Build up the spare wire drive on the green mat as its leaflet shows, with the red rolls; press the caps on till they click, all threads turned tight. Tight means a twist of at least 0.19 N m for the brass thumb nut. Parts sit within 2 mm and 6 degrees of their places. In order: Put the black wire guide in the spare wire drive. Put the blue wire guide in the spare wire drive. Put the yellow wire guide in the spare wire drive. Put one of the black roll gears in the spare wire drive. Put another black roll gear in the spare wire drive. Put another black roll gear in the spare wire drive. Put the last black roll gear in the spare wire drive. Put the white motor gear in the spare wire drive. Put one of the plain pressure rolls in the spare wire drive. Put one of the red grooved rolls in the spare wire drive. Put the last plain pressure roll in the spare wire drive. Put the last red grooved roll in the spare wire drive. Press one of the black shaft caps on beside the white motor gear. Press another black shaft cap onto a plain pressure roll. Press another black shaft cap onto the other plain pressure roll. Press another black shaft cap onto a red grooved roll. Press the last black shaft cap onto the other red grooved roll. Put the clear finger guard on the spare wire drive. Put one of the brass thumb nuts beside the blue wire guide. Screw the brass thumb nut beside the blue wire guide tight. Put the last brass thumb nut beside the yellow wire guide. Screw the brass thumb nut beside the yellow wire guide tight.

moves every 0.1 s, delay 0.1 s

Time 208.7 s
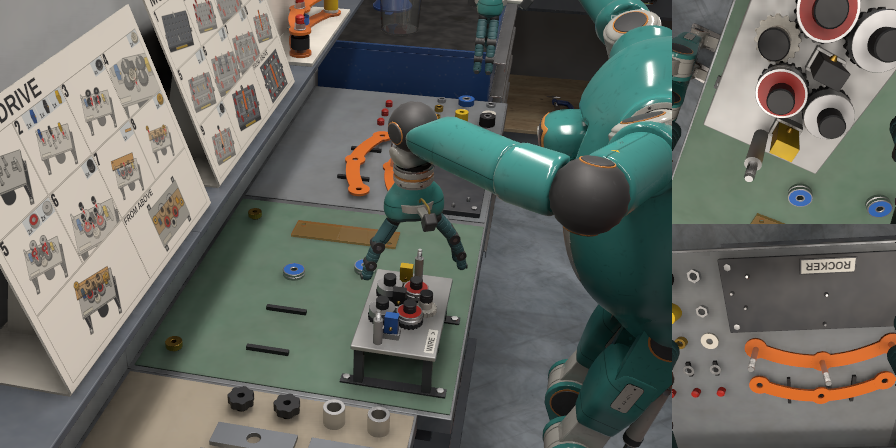C531 R579668699500600500477500403126t500425646i512574647m488574647e633632746 L532697544505600501402505482126t500575646i512427647m488427647e577633486

L496491511500497500500t500489500i500512500m500511500
L492493523500494501500t500491499i500511499m500510499
L488496536500490501500t500493500i500511500m500511500
L484498548500485500500t500494500i500512500m500511500
L481501556500480500500t500494500i500512500m500512500
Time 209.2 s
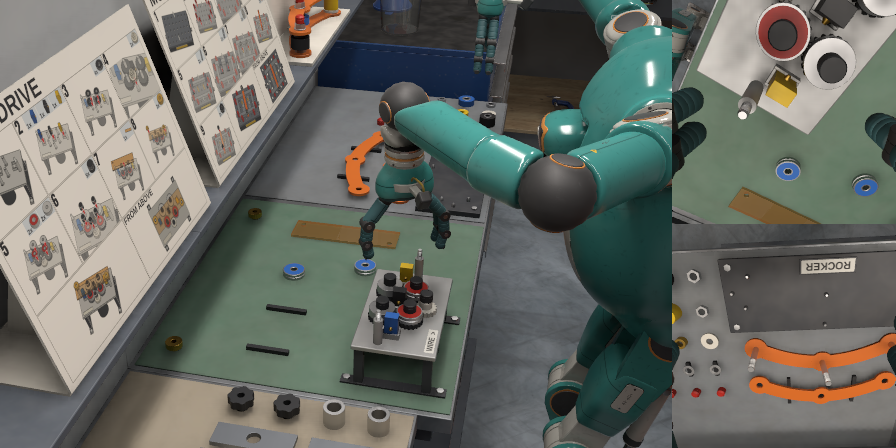C531 R579668699500600500477500403126t500425646i512574647m488574647e633632746 L528693556504600501405504470097t500559646i512446647m488445647e569635491

L480506560500476501500t500493500i500512496m500511497e459509544
L481512559500474502500t500493499i500512490m500511492
L481518558499472502500t500492500i500510489m500513487
L482525555499472501500t500491497i500504493m500505493
L483531552500473501500t500490493i500503494m500504493
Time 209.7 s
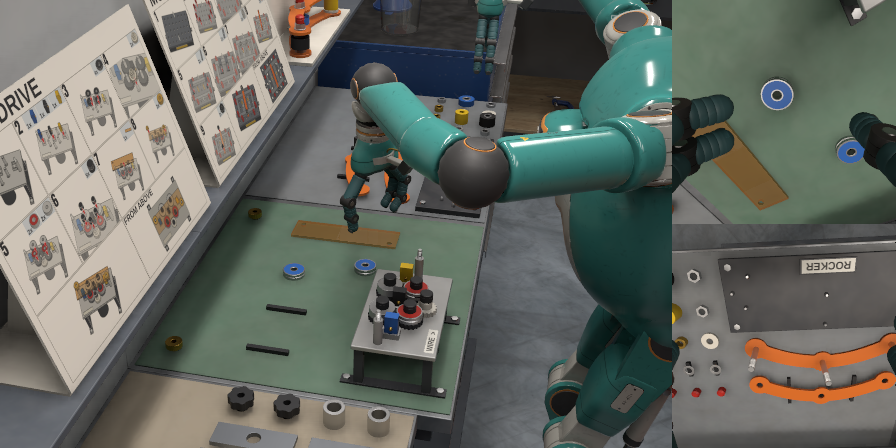C531 R579668699500600500477500403126t500425646i512574647m488574647e633632746 L517699589502600501429502430067t500548646i512465637m488465637e547642516

L483535551500473501500t500491490
L484537549499475501500
L485537546500478501500t500496494
L487535540500482501500t500497495
L489531531500487501500t500498501i500502500m500502500
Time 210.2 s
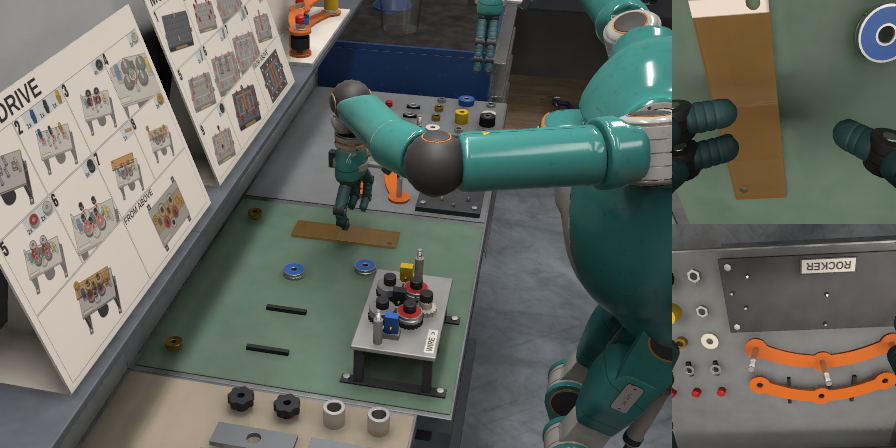C531 R579668699500600500477500403126t500425646i512574647m488574647e633632746 L509718615501600500468501405053t500536634i512467632m488467633e538653544

L493522518500493501500t500502502i500500501m500500501
L497514508501496501500t500499499i500499500m500501500
L499507502i500499500m500499500
hold
hold
